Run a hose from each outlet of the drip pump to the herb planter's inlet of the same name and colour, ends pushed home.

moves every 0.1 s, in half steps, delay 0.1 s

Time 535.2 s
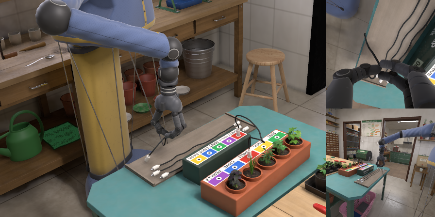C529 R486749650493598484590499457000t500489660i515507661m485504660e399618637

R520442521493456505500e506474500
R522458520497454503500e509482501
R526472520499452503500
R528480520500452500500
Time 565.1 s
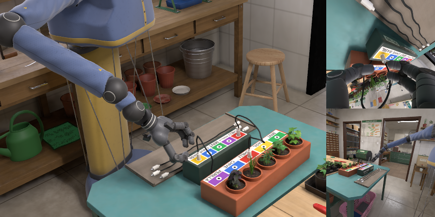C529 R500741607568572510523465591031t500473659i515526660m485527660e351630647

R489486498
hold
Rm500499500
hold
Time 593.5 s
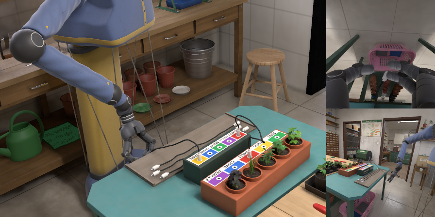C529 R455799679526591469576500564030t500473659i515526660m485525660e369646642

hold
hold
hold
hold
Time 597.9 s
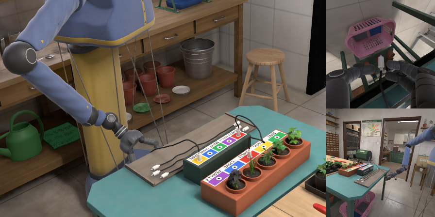C529 R468799670568565466572450548022t500477659i515522660m485521660e359659648

Ri500495500m500495500
Rt500503500i500495500m500495500
Rt500504500i500495500m500494500
Rt500504500i500495500m500494500
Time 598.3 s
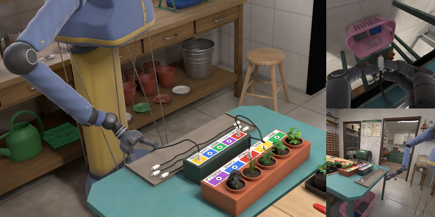C529 R468799670568565466572449548013t500480659i515516660m485515661e359659648

Rt500504500i500495500m500494500
Rt500500499i500498500m500494499
Rt500501498i500499499m500499499
Rt500503497i500497498m500499498
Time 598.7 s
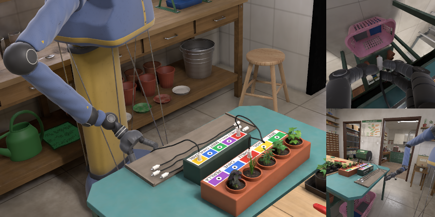C529 R468799670568565466572449548007t500482659i515514661m485509660e359659648

Rt500506497i500496497m500498498
Ri500495497
Rt500505498i500494497m500497499
hold
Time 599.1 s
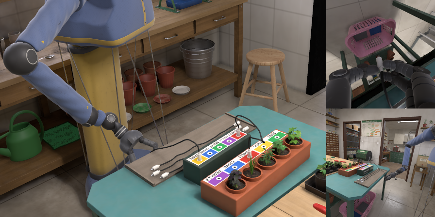C529 R468799670568565466572449548003t500484657i515514660m485507658e359659648

Ri500493497m500498499
hold
Rt500505499m500499500
R501492504501500502500
R502470512507500513500
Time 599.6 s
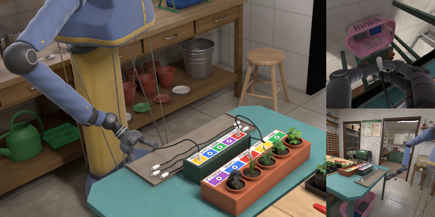C529 R468799670568565466572450547002t500485658i515514660m485505658e359659648

R502444523512500523500
R501434527514500527500
R503436527514498527500
R502442523513498525500
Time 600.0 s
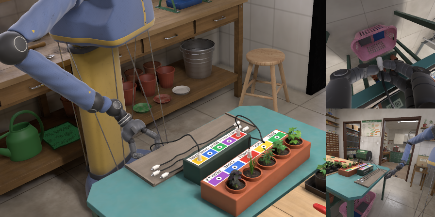C529 R468788675555578472580459543002t500485658i515514660m485505658e351646649

R503444520513500525500
R509444518513500525500i500492496
R512440517511500524500
R514438516511502524500
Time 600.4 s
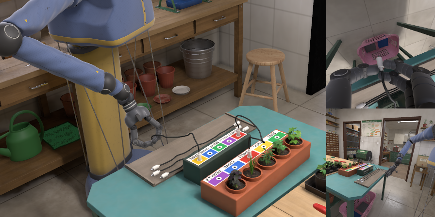C529 R470775680540589480587470540002t500485658i515514660m485505658e351640648

R531430508507506521500
R556420497504510518500e589486464
R576416486500514511500e606482465
R589414477496516506500
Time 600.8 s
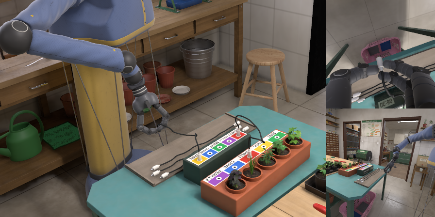C529 R479761679531593480591477534002t500485658i515514660m485505658e366637642

R591418476495516504500
R589420475492518503500
R589420475492518503500
R591420476492516501500e610466487
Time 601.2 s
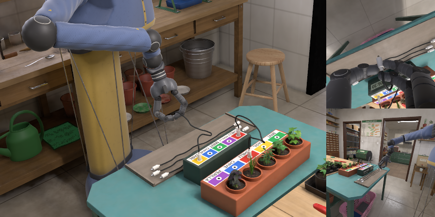C529 R498744672527592473595479523002t500485658i515514660m485505658e389633637

R591420476492516501500e610458493
R591420476492516501500
R591422476492518501500
R591424474492518501500
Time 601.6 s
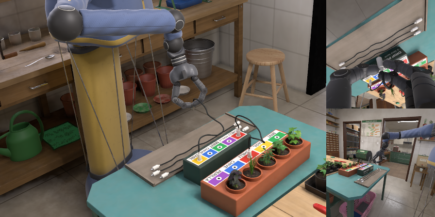C529 R520726666523591465597480511002t500485658i515514660m485505658e412624637

R593428474492518501500t500504498i500491495e604458512
R596436470492520501500e611436520
R599448467489522500500e614424528
R600460465489524498500e618414539
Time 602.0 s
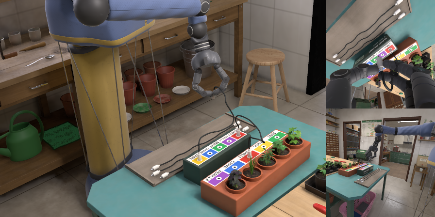C529 R538715659518589458598480499002t500485658i515514660m485505658e436611641

R597474462489526500500e621414548
R597484455487528500500e620446551
R598498453487528498500e618486552
R598512453487530498500
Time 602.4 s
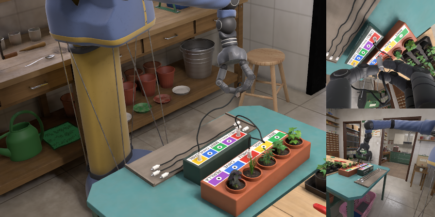C529 R562712647507584447595479478002t500485658i515514660m485505658e463598652

R591524453487530498500e621522561
R580542457487528498500e618518569
R566554464489524498500e606528566
R543572472490520497500e588540558
